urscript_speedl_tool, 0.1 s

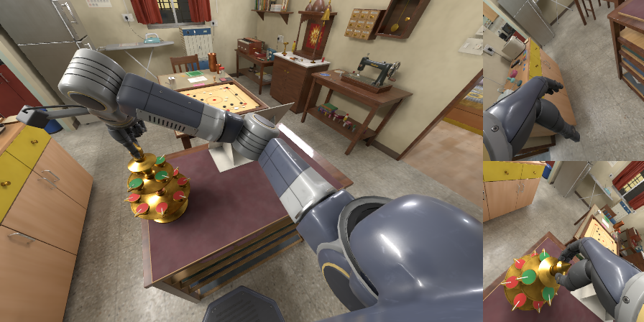R -301 298 342, 0 100 0, -58 0 81, 25, tips 14 27 124, 23 66 125, 6 68 125, -10 41 57, -21 41 52. L -670 462 44, 0 100 0, 50 0 -87, 96, tips 15 12 123, 21 -106 124, 4 -106 125, -13 -107 122, -28 -104 102. Base. Head -25 45. Camera 1445, 0 71 71, 100 0 0

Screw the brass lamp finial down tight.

speedl(in_tool([0.009, -0.005, 0.001, 0.01, 0.03, 0.73]), a=5) # right
rq_move(228) # right
set_thumb([-0.012, -0.030, 0.010]) # right
set_index([0.009, 0.017, 0.003]) # right
set_middle([0.005, 0.013, 0.004]) # right
set_ring([0.000, 0.000, 0.000]) # right
set_little([0.000, 0.000, 0.000]) # right
speedl(in_tool([0.000, 0.000, 0.000, 0.00, 0.00, 0.00]), a=5) # left
rq_move(0) # left
set_thumb([0.000, 0.000, 0.000]) # left
set_index([0.000, 0.000, 0.000]) # left
set_middle([0.000, 0.000, 0.000]) # left
set_ring([0.000, 0.000, 0.000]) # left
set_little([0.000, 0.000, 0.000]) # left
set_base([0.000, 0.000, 0.00])
set_head([0.00, 0.00])
